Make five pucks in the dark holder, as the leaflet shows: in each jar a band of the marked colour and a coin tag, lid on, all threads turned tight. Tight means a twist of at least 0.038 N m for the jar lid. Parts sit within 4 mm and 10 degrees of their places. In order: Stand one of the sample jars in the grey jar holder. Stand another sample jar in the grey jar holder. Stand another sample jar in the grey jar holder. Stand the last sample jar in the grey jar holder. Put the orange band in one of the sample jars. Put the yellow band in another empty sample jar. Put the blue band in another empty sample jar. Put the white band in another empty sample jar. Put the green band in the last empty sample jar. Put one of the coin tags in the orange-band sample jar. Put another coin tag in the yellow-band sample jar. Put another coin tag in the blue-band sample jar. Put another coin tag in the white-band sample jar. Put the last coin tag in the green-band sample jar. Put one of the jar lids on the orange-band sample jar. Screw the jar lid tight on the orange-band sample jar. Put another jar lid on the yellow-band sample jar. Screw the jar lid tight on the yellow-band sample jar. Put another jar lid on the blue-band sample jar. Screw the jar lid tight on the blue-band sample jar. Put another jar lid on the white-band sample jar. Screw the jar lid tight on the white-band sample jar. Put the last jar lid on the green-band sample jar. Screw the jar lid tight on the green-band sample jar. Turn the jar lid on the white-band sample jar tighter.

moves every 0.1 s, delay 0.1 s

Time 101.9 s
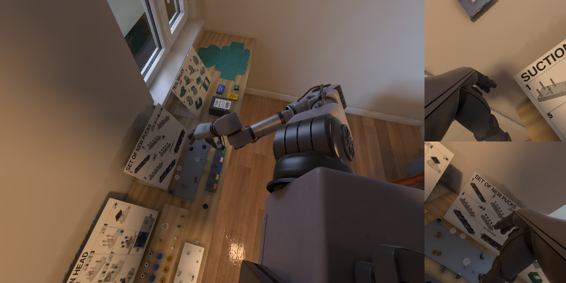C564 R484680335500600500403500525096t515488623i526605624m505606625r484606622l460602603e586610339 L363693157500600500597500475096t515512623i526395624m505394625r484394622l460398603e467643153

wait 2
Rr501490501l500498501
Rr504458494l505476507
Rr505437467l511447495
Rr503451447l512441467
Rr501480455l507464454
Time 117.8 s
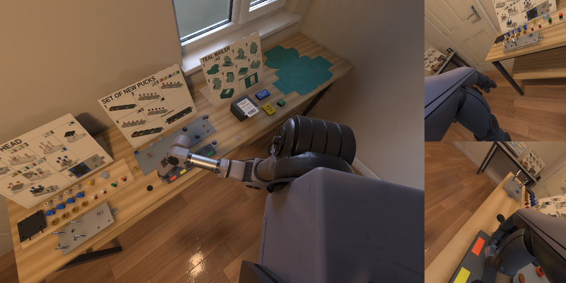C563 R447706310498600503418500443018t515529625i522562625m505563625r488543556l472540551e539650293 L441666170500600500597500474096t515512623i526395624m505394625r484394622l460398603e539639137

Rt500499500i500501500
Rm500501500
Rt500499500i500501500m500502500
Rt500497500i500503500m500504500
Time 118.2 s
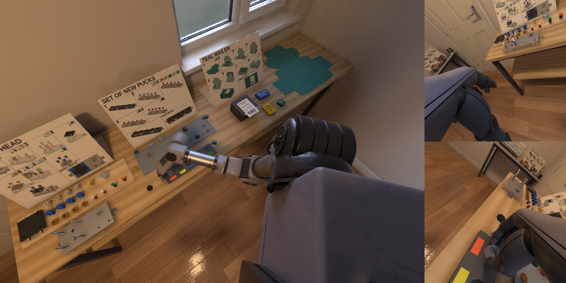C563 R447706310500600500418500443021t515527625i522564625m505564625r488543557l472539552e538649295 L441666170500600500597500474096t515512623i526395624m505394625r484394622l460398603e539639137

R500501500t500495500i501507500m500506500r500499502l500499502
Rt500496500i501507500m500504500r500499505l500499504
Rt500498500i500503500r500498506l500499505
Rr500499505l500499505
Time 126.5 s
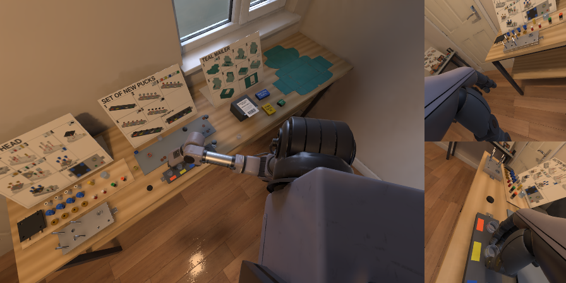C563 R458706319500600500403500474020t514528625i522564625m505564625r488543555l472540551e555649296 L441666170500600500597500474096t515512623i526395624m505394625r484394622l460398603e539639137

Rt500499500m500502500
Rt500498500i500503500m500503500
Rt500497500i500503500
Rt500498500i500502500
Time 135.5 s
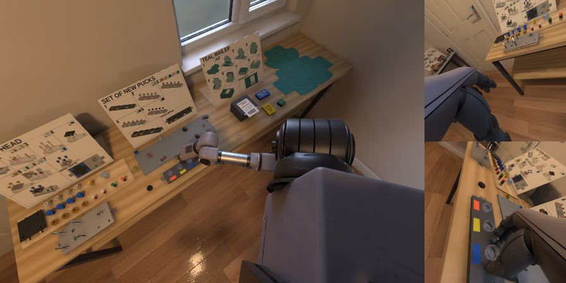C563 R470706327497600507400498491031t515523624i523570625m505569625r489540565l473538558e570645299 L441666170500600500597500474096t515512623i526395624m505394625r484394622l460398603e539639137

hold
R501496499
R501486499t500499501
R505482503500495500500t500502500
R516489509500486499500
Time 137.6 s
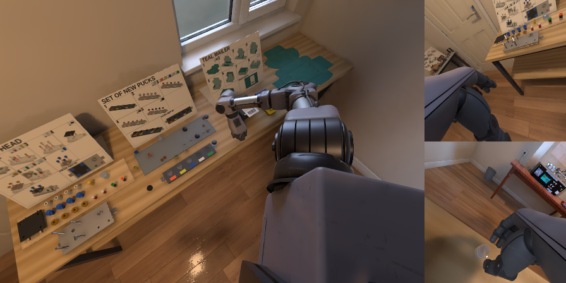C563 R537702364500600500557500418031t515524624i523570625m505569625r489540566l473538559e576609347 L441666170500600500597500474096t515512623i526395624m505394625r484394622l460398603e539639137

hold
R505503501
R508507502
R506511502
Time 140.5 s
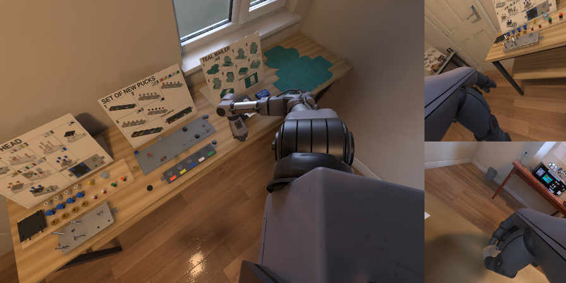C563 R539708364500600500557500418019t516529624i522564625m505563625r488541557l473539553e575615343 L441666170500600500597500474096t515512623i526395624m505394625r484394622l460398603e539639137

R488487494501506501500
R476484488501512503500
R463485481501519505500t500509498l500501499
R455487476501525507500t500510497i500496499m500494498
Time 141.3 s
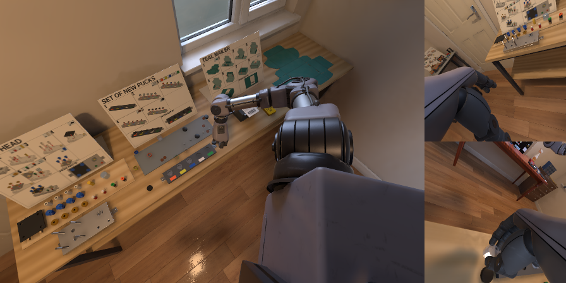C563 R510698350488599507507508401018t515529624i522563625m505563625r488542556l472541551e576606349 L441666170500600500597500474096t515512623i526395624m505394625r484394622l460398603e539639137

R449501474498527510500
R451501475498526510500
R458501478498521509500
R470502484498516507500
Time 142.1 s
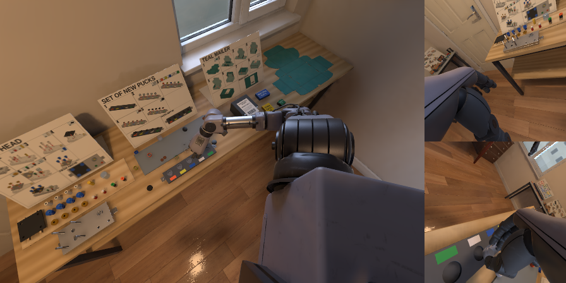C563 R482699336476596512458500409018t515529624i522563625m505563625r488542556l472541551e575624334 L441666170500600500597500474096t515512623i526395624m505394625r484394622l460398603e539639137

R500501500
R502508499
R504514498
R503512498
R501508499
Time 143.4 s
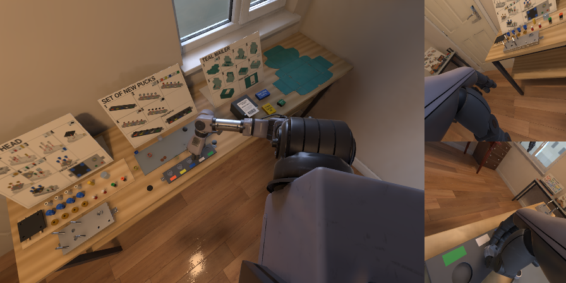C563 R483706336497600501458500409018t515529624i522563625m505563625r488542556l472541551e562634329 L441666170500600500597500474096t515512623i526395624m505394625r484394622l460398603e539639137

R500501501t499500500
Rt500500499i500501500m500501500
Rt500499500i500502500m500501500
Rt500497500i500504500m500503500
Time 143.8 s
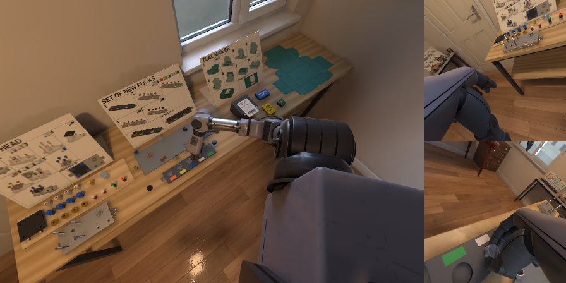C563 R482706336500600500458500409021t515528624i522565625m505564625r488542556l472541551e560634328 L441666170500600500597500474096t515512623i526395624m505394625r484394622l460398603e539639137

Rm500504500
hold
Ri500499500
Ri500499500
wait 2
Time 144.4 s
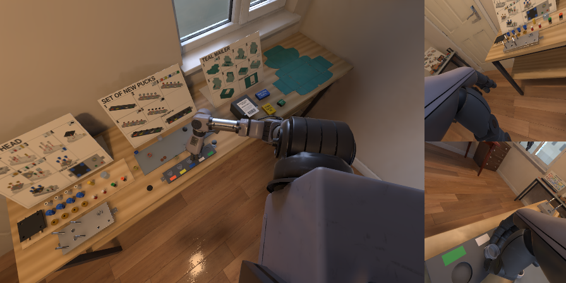C563 R482706336500600500458500409027t515525624i522567625m505568625r488542556l472541551e560634328 L441666170500600500597500474096t515512623i526395624m505394625r484394622l460398603e539639137

R500489500
R500478500
R500474501i500501500m500501500r500498505l500498504
R500477500r500498506l500499504
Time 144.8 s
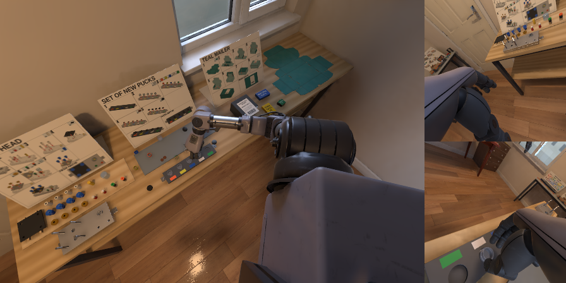C563 R482700336500600501458500409027t515525624i522567625m505568625r488542556l472540551e562632331 L441666170500600500597500474096t515512623i526395624m505394625r484394622l460398603e539639137

R500486499i500502501r500498506l500499504
Rr500500505l500499504
Rl500499504
Rr500500502l500499503
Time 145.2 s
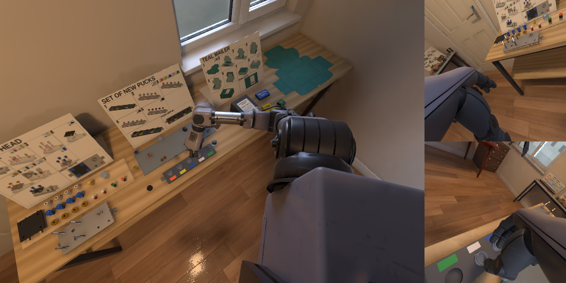C563 R482695336500600500458500409029t515525624i522569626m505569625r489540564l473538557e564628335 L441666170500600500597500474096t515512623i526395624m505394625r484394622l460398603e539639137

Rr500500501 B501500500
B509496500
B522490500
B535484500
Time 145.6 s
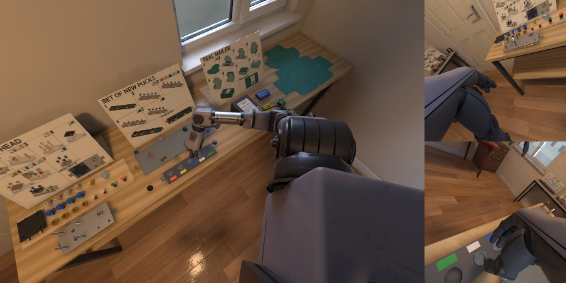C563 R480699338500600500457500410029t515525624i522569626m505569625r489540566l473538559e561631337 L437670172500600500596500474096t515512623i526395624m505394625r484394622l460398603e535642138

B542480500
B543479500
B536482499
B524489499
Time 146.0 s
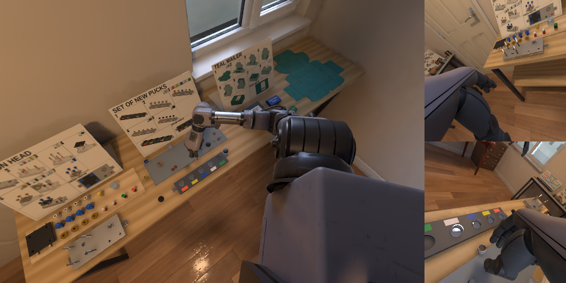C563 R480696338500600500456500410029t515525624i522569626m505569625r489540566l473538559e564629334 L436668173500600500596500473096t515512623i526395624m505394625r484394622l460398603e535641136

hold
hold
hold
hold
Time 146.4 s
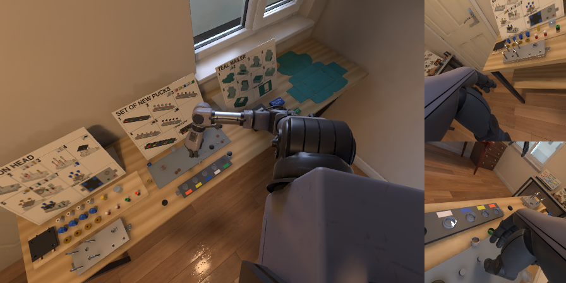C564 R481700333500600500458500409029t515525624i522569626m505569625r489540566l473538559e563633333 L441671167500600500597500475096t515512623i526395624m505394625r484394622l460398603e538644135

hold
hold
R500500500500502500500
R496500501499511500500
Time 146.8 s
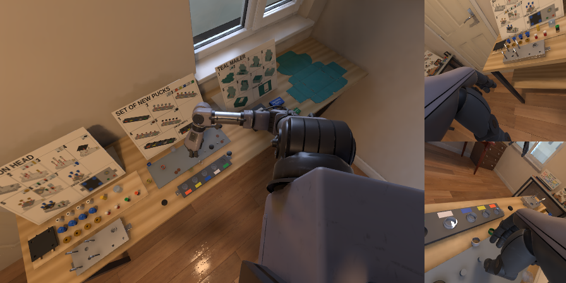C564 R481700334500600500458500409029t515525624i522569626m505569625r489540566l473538559e563633333 L441671168500600500597500475096t515512623i526395624m505394625r484394622l460398603e538644135

R492500503499521499500
R488500504499533499500
R484500504499542499500
R483500504499545499500
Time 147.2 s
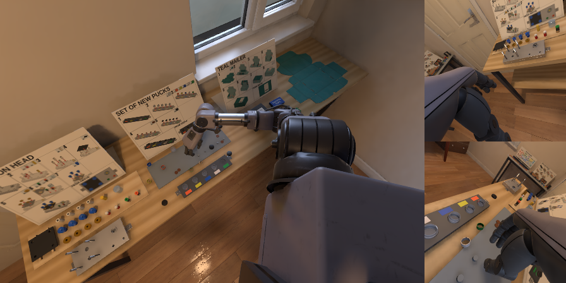C564 R477700335502600499426500433029t515525624i522569626m505569625r489540566l473538559e566632333 L441671168500600500597500475096t515512623i526395624m505394625r484394622l460398603e538644135

R483500504499544499500
R484500504499544498500
R483500504499545497500
R482500504500545497500
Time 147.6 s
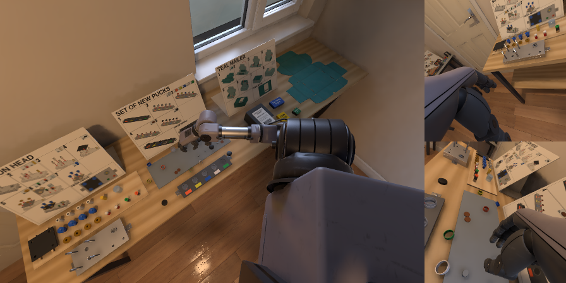C564 R470700337503600494400503494029t515525624i522569626m505569625r489540566l473538559e570638323 L441671168500600500597500475096t515512623i526395624m505394625r484394622l460398603e538644135

R483499504501545497500
R483499505501546496500
R483500505501545495500
R482500505501545494500
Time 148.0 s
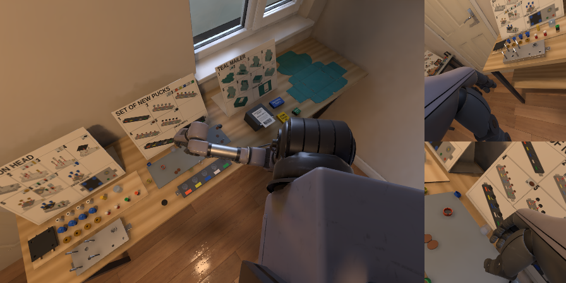C564 R462700339504600491419508558029t515525624i522569626m505569625r489540566l473538559e559650303 L441671167500600500597500475096t515512623i526395624m505394625r484394622l460398603e538644135

R482500504501546494500
R482500504501545493500
R483500504501544493500
R482500504502544493500
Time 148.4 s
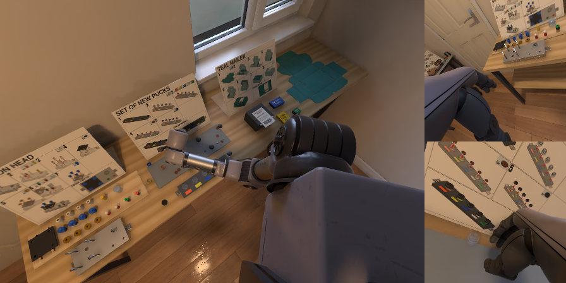C564 R455700341505599487476513596029t515525624i522569626m505569625r489540566l473538559e536655290 L441671168500600500597500475096t515512623i526395624m505394625r484394622l460398603e538644135

R482502504502545492500
R482505504501545491500
R483508505501543492500
R486511504502536493500
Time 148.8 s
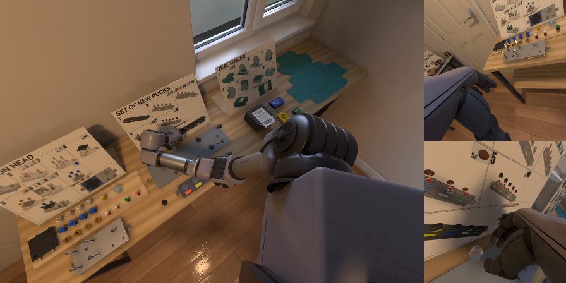C564 R447702343507599485543511589029t515525624i522569626m505569625r489540566l473538559e510649291 L441671168500600500597500475096t515512623i526395624m505394625r484394622l460398603e538644135

R490513503501527494500
R495508501501515497500
R499502501
hold
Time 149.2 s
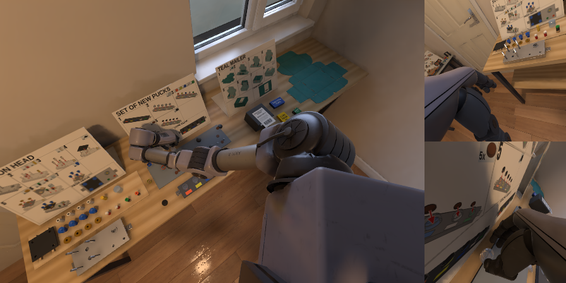C564 R444706344508598484571505570029t515525624i522569626m505569625r489540566l473538559e492638296 L441671168500600500597500475096t515512623i526395624m505394625r484394622l460398603e538644135

hold
R501503499499500500500
R503507499498500500500
R503511498
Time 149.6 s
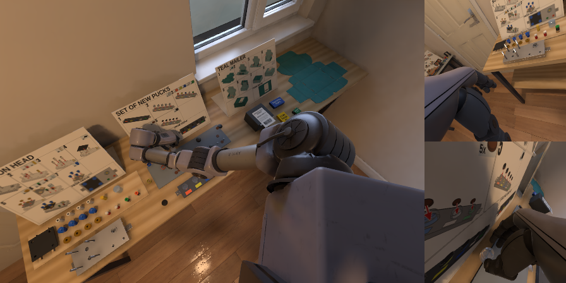C564 R444707344508598483571506570029t515525624i522569626m505569625r489540566l473538559e492638296 L441671168500600500597500475096t515512623i526395624m505394625r484394622l460398603e538644135

R502512498
R500508498
R500504499
hold
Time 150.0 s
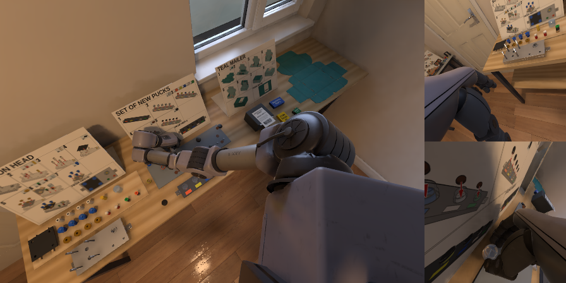C564 R445711343508598483571507570029t515525624i522569626m505569625r489540566l473538559e491637296 L441671168500600500597500475096t515512623i526395624m505394625r484394622l460398603e538644135

hold
Ri500497500m500498500
Rt500504501i499494500m500495500
Ri499494500m500495500
Rt500505500i499494500m500495500
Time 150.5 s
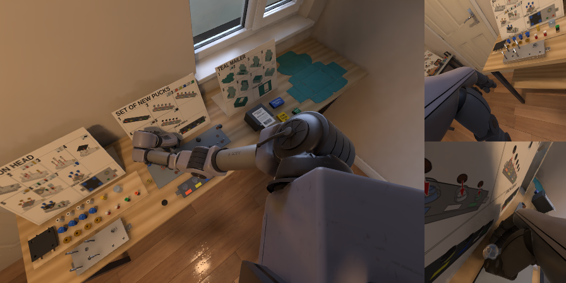C564 R445712343508598483571507570026t515526624i522566626m505567625r489540566l473538559e491637296 L441671168500600500597500475096t515512623i526395624m505394625r484394622l460398603e538644135

Rt500501500i500498500m500495500
Ri500499499m500497500
Rt501507498i500496498m500499499
Rt501512497i499494498m500498498r500500498l500500498
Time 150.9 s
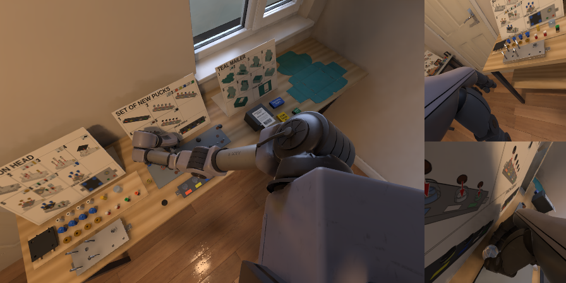C564 R445711343508598483571507570021t515527625i522563626m505562626r489540566l473538559e491637296 L441671168500600500597500475096t515512623i526395624m505394625r484394622l460398603e538644135

Rr500500497
Rt501509498m500496499r500500497l500500497
Rt501509498m500496499r500500497
Rr500500497l500500498
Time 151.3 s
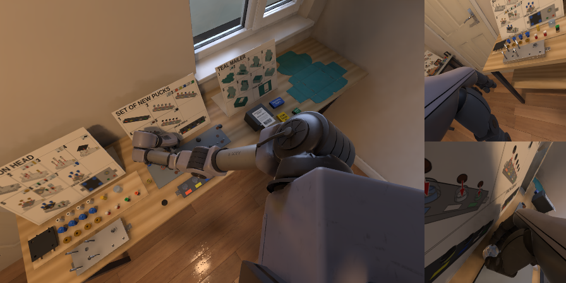C564 R445712343508598483571507570019t515529624i522563625m505563625r489540563l473538557e491637296 L441671168500600500597500475096t515512623i526395624m505394625r484394622l460398603e538644135

hold
Rt501510498r500501497l500500498
Rm500496498l500501498
Ri499494499r500501497l500501498
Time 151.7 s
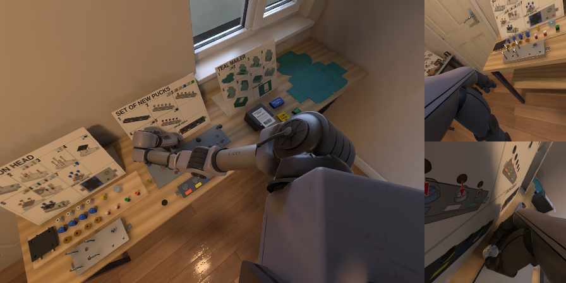C564 R445711343508598483571507570019t515529625i522563625m505563625r489541559l473538555e491637296 L441671168500600500597500475096t515512623i526395624m505394625r484394622l460398603e538644135

Rt502511497l500501498
R500498500r500501498l500501498
R499495501i499493498
R507490499501499500500m500495498r500501499l500501499
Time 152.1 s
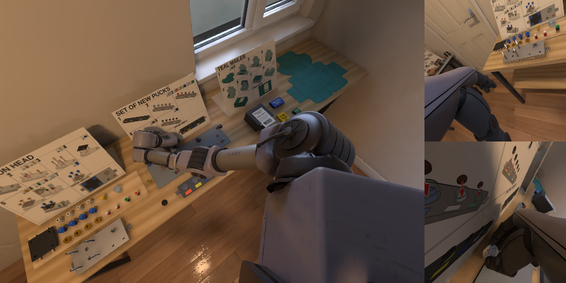C564 R445711343508598483571507570018t515529625i522563626m505563625r488542556l472539552e491637296 L441671168500600500597500475096t515512623i526395624m505394625r484394622l460398603e538644135

R521486495501498500500t501511497
R539487489501497501500t501512497i499492498
R553488485502497501500
R560491482503496501500
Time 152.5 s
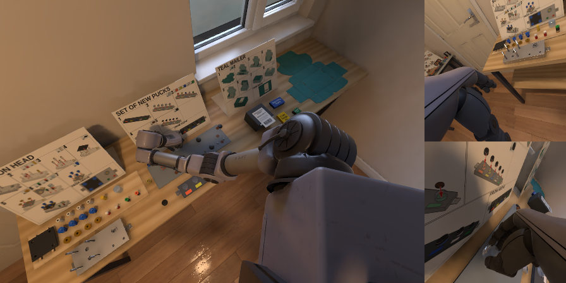C564 R454706341507599484569506572018t515529624i522563626m505562625r488543556l472540551e505646292 L441671168500600500597500475096t515512623i526395624m505394625r484394622l460398603e538644135

R561494482503495501500
R563497482503496500500
R561500482503496500500
R562501481503495500500
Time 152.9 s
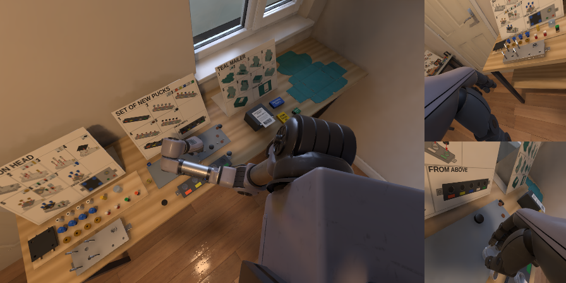C564 R480702334506599490564504577018t514529624i522563626m505562625r488543555l472540551e534655283 L441671168500600500597500475096t515512623i526395624m505394625r484394622l460398603e538644135

R561502482503495500500
R556502484503496500500
R544503487502497500500
R527503492
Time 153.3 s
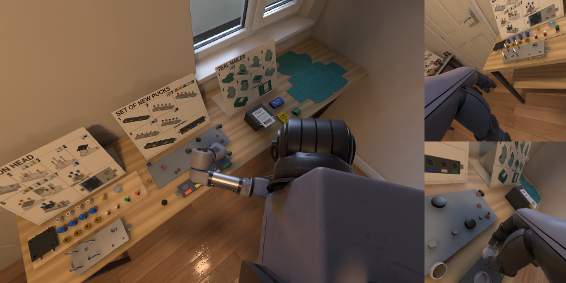C564 R506703326506600495558500581018t514529624i522563626m505562625r488543555l472540551e562653273 L441671168500600500597500475096t515512623i526395624m505394625r484394622l460398603e538644135

R511502497
hold
hold
hold
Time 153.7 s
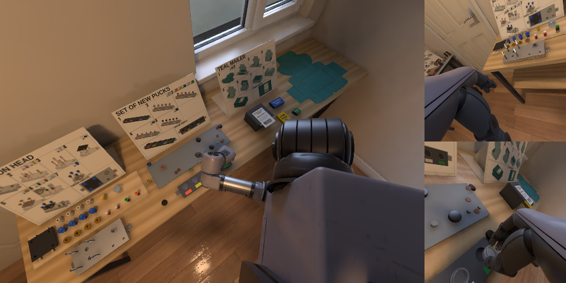C564 R513704324506600496557500582018t514529624i522563626m505562625r488543555l472540551e570651270 L441671168500600500597500475096t515512623i526395624m505394625r484394622l460398603e538644135

R498507503500499496500
R497514505499499493500
R497512504499500495500
R498508502500500498500
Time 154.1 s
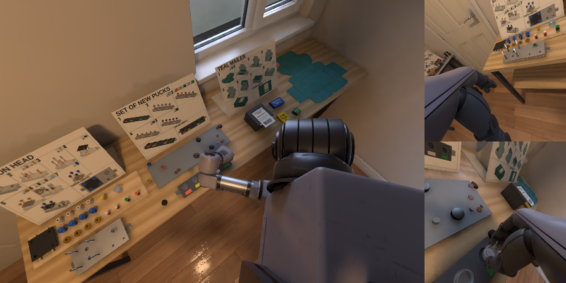C564 R513708325512599495556497583018t514529624i522563626m505562625r488543555l472540551e567652271 L440671168500600500597500475096t515512623i526395624m505394625r484394622l460398603e538644135

R499506500
R499504500501500501500
R501503500505500507500t503512497i499492497m500496499
R503502498508500512500
